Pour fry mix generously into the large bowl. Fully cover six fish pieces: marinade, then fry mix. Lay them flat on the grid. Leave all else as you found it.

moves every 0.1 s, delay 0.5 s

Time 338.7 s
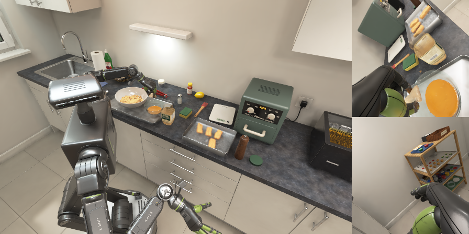C539 R539699331590543513514500401096t515488623i521606624m504606626r487607621l473601604e442695296 L459689544506598520405500531006t514468625i515438626m506457573r490459565l479461558e358652537

hold
hold
hold
hold
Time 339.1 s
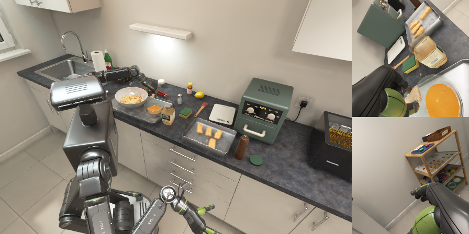C539 R541699330590542513514500401096t515488623i521606624m504606626r487607621l473601604e446695293 L460690542507598520405500530006t514468625i515438626m506457573r490459565l479461558e361652534

L498512493
L498527486
L498539488
L499545493
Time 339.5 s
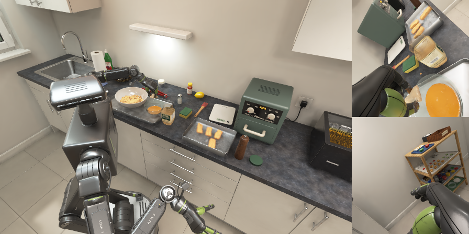C539 R541699329590543513514500401096t515488623i521606624m504606626r487607621l473601604e445695293 L460690542507598520405500531006t514468625i515438626m506457573r490459565l479461558e361652535

L500544496
L500539497
L500530499e504503503
L500520499
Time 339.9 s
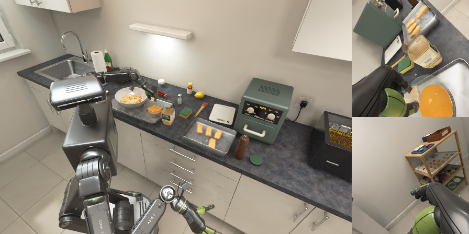C539 R540699330590542513514500401096t515488623i521606624m504606626r487607621l473601604e446695293 L460698539507598520405500531006t514468625i515438626m506457573r490459565l479461558e360652534

L500509499
hold
hold
L500499500
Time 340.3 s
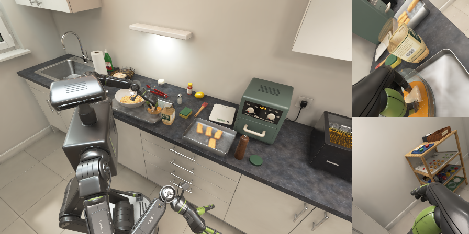C539 R541699330590542513514500401096t515488623i521606624m504606626r487607621l473601604e445695293 L459717537506598520405500531006t514468625i515438626m506457573r490459565l479461558e361650534

hold
hold
L500499500500500501500
hold
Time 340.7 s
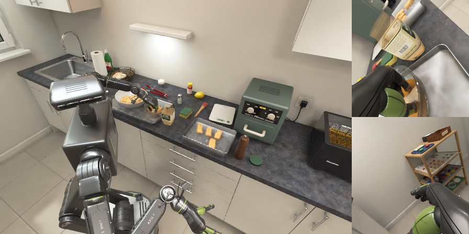C539 R541699330590542513514500401096t515488623i521606624m504606626r487607621l473601604e445695293 L459720537507598520405500531006t514468625i515438626m506457573r490459565l479461558e362651535

Lt500499499i500501499
Lt501507500i500494500m500499501l500500501
Lt501513500i500488500r500500501
Lt501513500i500487500m500500501
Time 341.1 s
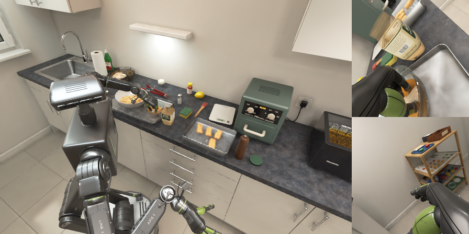C539 R541699330590542513514500401096t515488623i521606624m504606626r487607621l473601604e445695293 L459720537507598520405500531006t514468625i515438626m506457573r490459565l479461558e362651535

hold
Lt500504499i500496499
hold
hold
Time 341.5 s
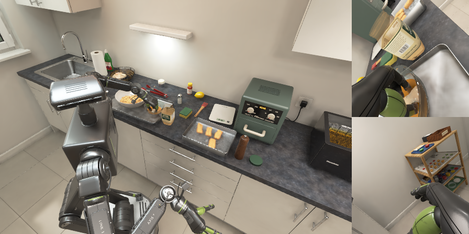C539 R541699330590542513514500401096t515488623i521606624m504606626r487607621l473601604e445695293 L459720537506598520405500531011t515472625i515435626m506456573r490459565l479461559e363651535

hold
hold
Li500501500
hold
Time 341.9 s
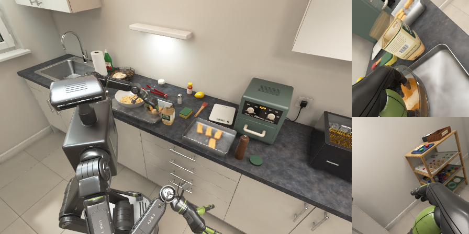C539 R541699330590542513514500401096t515488623i521606624m504606626r487607621l473601604e445695293 L459720537506598520405500531027t515482624i515424625m506457574r490459566l478461559e363651535

L500492499
L500482500
L503479509
L506481518
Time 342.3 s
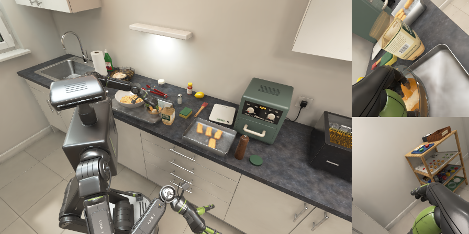C539 R541699330590542513514500401096t515488623i521606624m504606626r487607621l473601604e445695293 L459720537506598520405500531027t515483624i515424625m506457574r490459566l478461559e363651535

L507485523
L507488524
L505492516
L502497505
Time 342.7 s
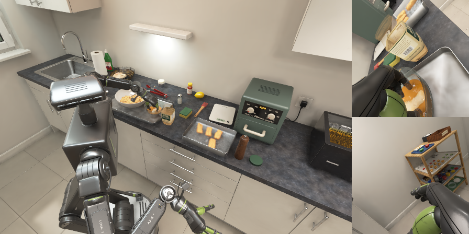C539 R541699330590542513514500401096t515488623i521606624m504606626r487607621l473601604e445695293 L460716538506598520405500531027t515483624i515425625m506457574r490459566l478461559e362651535

hold
hold
hold
hold
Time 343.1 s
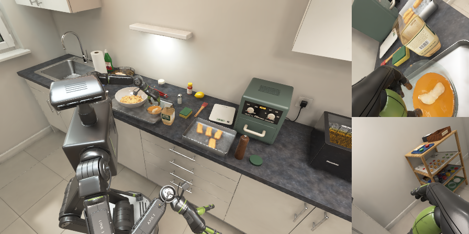C539 R541699330590542513514500401096t515488623i521606624m504606626r487607621l473601604e445695293 L463710548506598519405500531027t515483624i515425625m506457574r490459566l478461559e364652536

hold
L496499490500499500500
L493499480
L491500475501498500500
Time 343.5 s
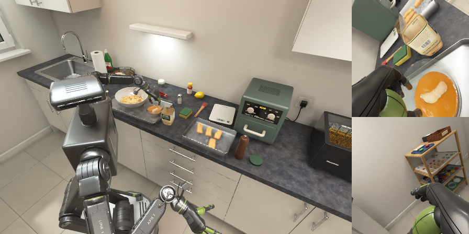C539 R541699329590542513514500401096t515488623i521606624m504606626r487607621l473601604e445695293 L463710548506598520405500531027t515483624i515425625m506457574r490459566l478461559e365652536

L491502474
L493507481500499500500e493500496
L496513490e498503499
L499516497
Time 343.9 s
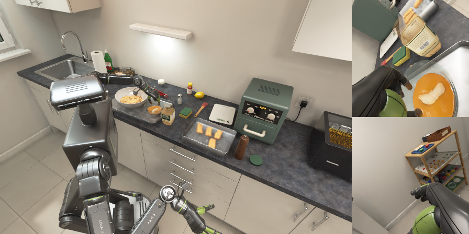C539 R541699330590543513514500401096t515488623i521606624m504606626r487607621l473601604e445695293 L462710545506598520405500530027t515483624i515425625m506457574r490459566l478461559e364652536

L501517500
L500516500
L500513499
L500508499
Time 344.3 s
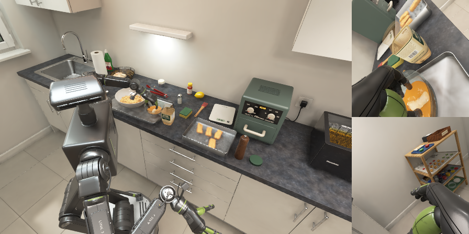C539 R540699329590542513514500401096t515488623i521606624m504606626r487607621l473601604e445695293 L458711537505598521404499528027t515483624i515425625m506457574r490459566l478461559e360650533

hold
hold
hold
Lt501500501
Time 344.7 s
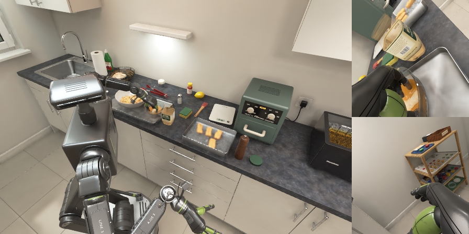C539 R541699330590543513514500401096t515488623i521606624m504606626r487607621l473601604e445694293 L458719536505598520404499528027t515483624i515425625m506457574r490459566l478461559e361651534

L499500500t501494500i500506500
L500503500t501489500i500511500
L500505500t501488500i500511500
L500505500t501498500i500502500
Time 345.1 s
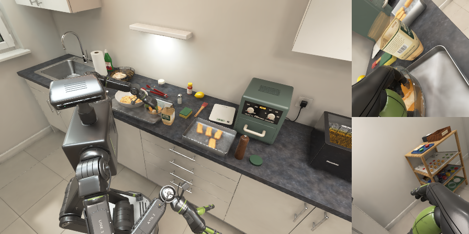C539 R541699329590542513514500401096t515488623i521606624m504606626r487607621l473601604e445694293 L458721536505598520404499528027t515482624i515425625m506457574r490459566l478461559e362651535

L500504500t501494499i501506499m500500498r500500498l501500499
L499504500t501491498i501509498m500500497r500500497l501500497
Lt501490498i501510498m500500497
Lt502490498i501510498m500500497r500500497
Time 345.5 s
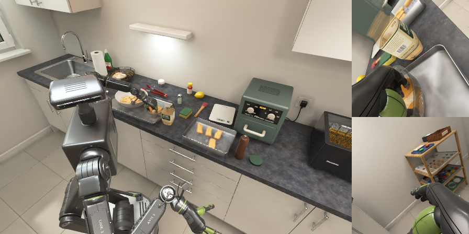C539 R540699329590542513514500401096t515488623i521606624m504606626r487607621l473601604e445694293 L458722536505598521404499528016t514475624i515431625m506457574r490459566l478461559e362651535

Lt502490497i501510497m500500497r500500497l501500498
Lm500500497l501499498
Lt502491498m500500497r500500497l500500498
Lm500500497l500500498
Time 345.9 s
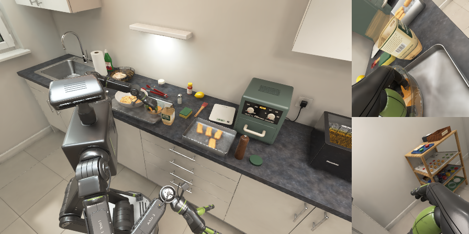C539 R540699329590542513514500401096t515488623i521606624m504606626r487607621l473601604e445694293 L458722536506598521404500528011t514472624i516435625m506457572r490459564l479461558e362651535

Lm500500497r499500497l500500498
L499501500t501493499i501507499m500500497l500499498
L500495500t502495499i501505499r500499498
L500488501t501497499i500504499m500499498r500499499l500499499
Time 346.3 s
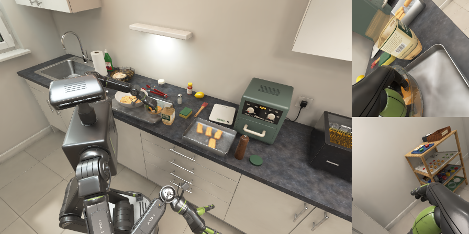C539 R540699329590542513514500401096t515488623i521606624m504606626r487607621l473601604e445694293 L458722536506598521404500528005t514468623i516438624m506457568r491459561l480460555e362651535

L501483502t501500500i500501500m500499500r500498499
L502480502t500499500m500500502r500499502l500500501
L502477504m500500504r500500503l500501503
L503475507499500500500m500500504
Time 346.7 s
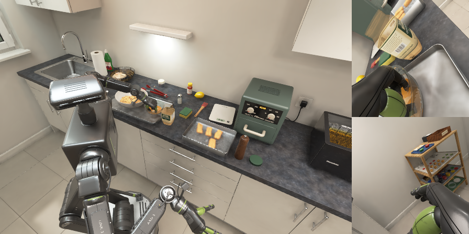C539 R540699329590542513514500401096t515488623i521606624m504606626r487607621l473601604e445694293 L458722536506598521404500528005t514467623i515438624m507457565r490460558l479460553e362650535

L504474511497500500500m500500503r500501503l501500503e503505501
L505476516494500501500m500500502e507508504
L506483521491500503500m500500502
L508490526488500504500
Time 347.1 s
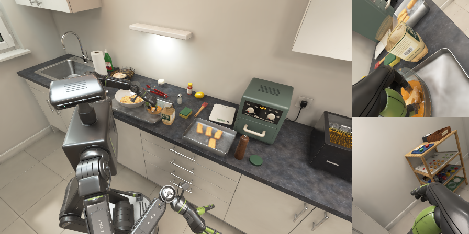C539 R541699330590542513514500401096t515488623i521606624m504606626r487607621l473601604e445694293 L459715537505598520404499528008t515470624i515436625m507456565r490458558l478459552e361650534

L509497529487500503500
L509501529488500503500
L507506523490500503500
L504509515494500502500
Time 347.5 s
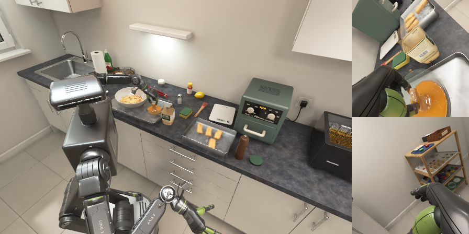C539 R540699329590542513514500401096t515488623i521606624m504606626r487607621l473601604e445694293 L461705542504599514404500528008t515469624i515436625m507456568r490459561l479460556e362652535

L501512505500500500500
L499513496505500499500
L496514490510499498500
L495514488513499497500
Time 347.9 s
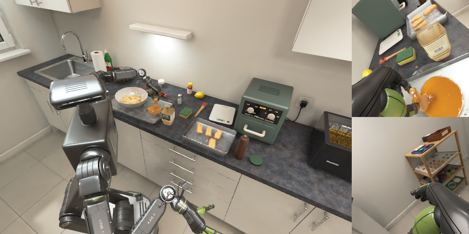C539 R541699330590542513514500401096t515488623i521606624m504606626r487607621l473601604e445694293 L464704554498600495404500528008t515469624i515436625m507456569r490459562l479460556e372653539

L495514486513500496500
L496514486512500496500
L497513486510500497500
L497512487508500498500
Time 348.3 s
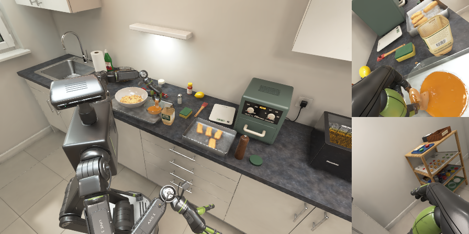C539 R541699330590543513514500401096t515488623i521606624m504606626r487607621l473601604e445694293 L465710556498600496404499528008t515469624i515436625m507456569r490459562l479460556e375654541

L497511489504500499500
L497508491
L498505494
hold
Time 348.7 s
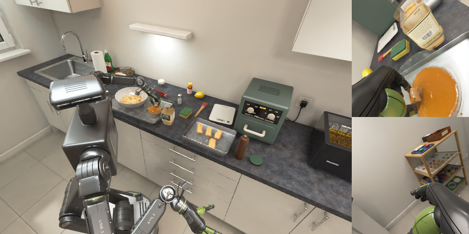C539 R540699330590542513514500401096t515488623i521606624m504606626r487607621l473601604e445694293 L463716551503599513404500528008t515469624i515436625m507456569r490459562l479460556e368652538

hold
hold
hold
hold
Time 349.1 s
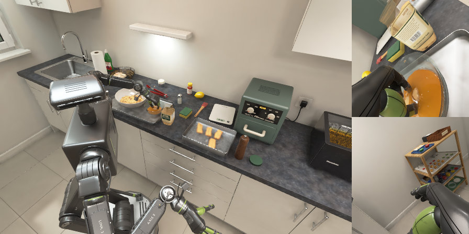C539 R540699329590542513514500401096t515488623i521606624m504606626r487607621l473601604e445694293 L462720546506598521404500528008t515469624i515436625m507456569r490459562l479460556e366651537

hold
Lt501502500i500499500m500500502r500500501l500501501
Lt501508500i500492500m500501503r500500502l500501502
Lt501512500i500489500m500501504r500501503l500501503
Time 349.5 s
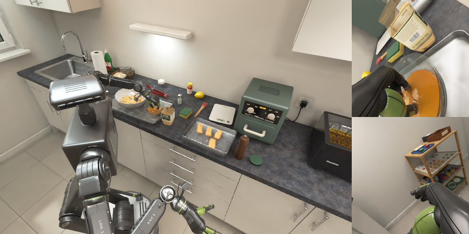C539 R540699329590542513514500401096t515488623i521606624m504606626r487607621l473601604e445694293 L462720546506598521404500528008t514469624i515436625m507456569r490459562l479460556e366650537

Lt500511500i500489500m499500502r500501503
Lt500507500i500491500m499499502r500500502l500500502
L500500500t500502500i500494500
Li500495500m500500501
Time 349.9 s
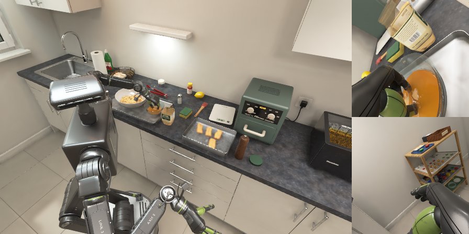C539 R540699329590542513514500401096t515488623i521606624m504606626r487607621l473601604e445694293 L462720546506598521404500528010t515471624i515435625m507456570r490459562l479460556e366650537

hold
Li500499500
L500497500
L500488500i500501500
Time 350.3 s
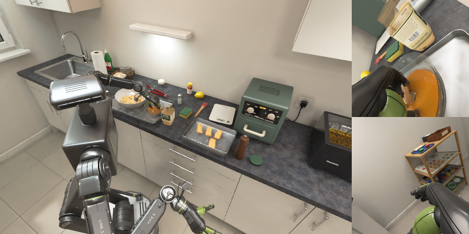C539 R541699330590542513514500401096t515488623i521606624m504606626r487607621l473601604e445694293 L462721546506598520404500528027t515482624i515424625m506456574r490460565l479461559e366650537

L500478501i500502500
L501473503i500503500
L502475504e498504499
L502485503
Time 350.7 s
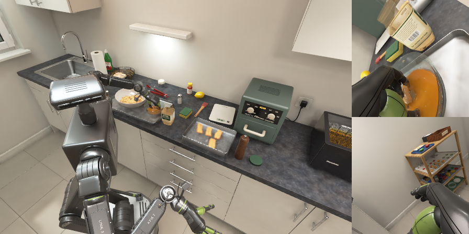C539 R541699330590542513514500401096t515488623i521606624m504606626r487607621l473601604e445694293 L462721546506598520404500528028t515482624i515421625m506457574r490460566l479461560e366651537

hold
L500499500
hold
hold
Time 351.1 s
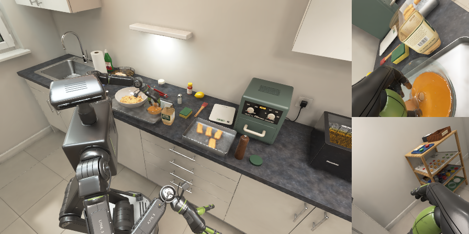C539 R541699329590542513514500401096t515488623i521606624m504606626r487607621l473601604e445694293 L462712547506598520404500528027t515482624i515423625m506457574r490460566l479461560e365650536

hold
hold
hold
hold
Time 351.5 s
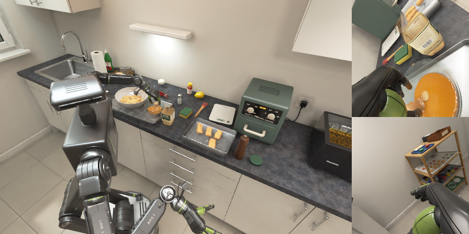C539 R541699330590542513514500401096t515488623i521606624m504606626r487607621l473601604e446695293 L463710548506598520404500528027t515482624i515424625m506457574r490460566l479461560e365651536

hold
hold
hold
hold
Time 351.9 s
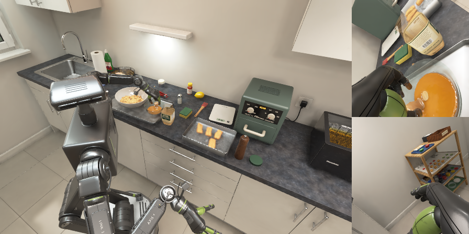C539 R541699330590542513514500401096t515488623i521606624m504606626r487607621l473601604e446695293 L463710548506598520404500528027t515482624i515424625m506457574r490460566l479461560e365651536

hold
hold
hold
hold
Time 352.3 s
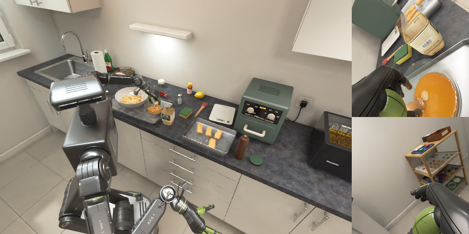C539 R541699330590542513514500401096t515488623i521606624m504606626r487607621l473601604e446695293 L463710548505598520404500528027t515482624i515424625m506457574r490460566l479461560e365651536

hold
hold
hold
hold
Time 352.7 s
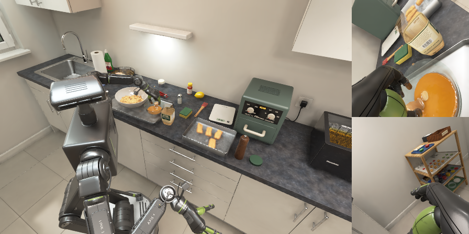C539 R541699330590542513514500401096t515488623i521606624m504606626r487607621l473601604e446695293 L463710548505598520404500528027t515482624i515424625m506457574r490460566l479461560e365651536

hold
hold
hold
hold
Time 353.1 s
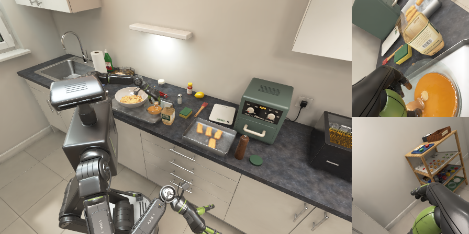C539 R541699330590542513514500401096t515488623i521606624m504606626r487607621l473601604e446695293 L463710548506598520404500528027t515482624i515424625m506457574r490460566l479461560e365651536

hold
hold
hold
hold
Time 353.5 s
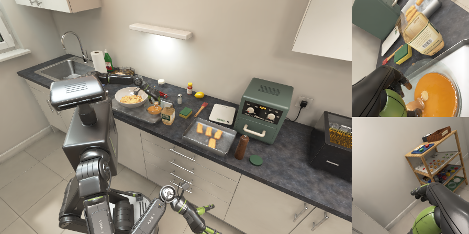C539 R541699330590542513514500401096t515488623i521606624m504606626r487607621l473601604e446695293 L463710548506598520404500528027t515482624i515424625m506457574r490460566l479461560e365651536

hold
hold
hold
hold
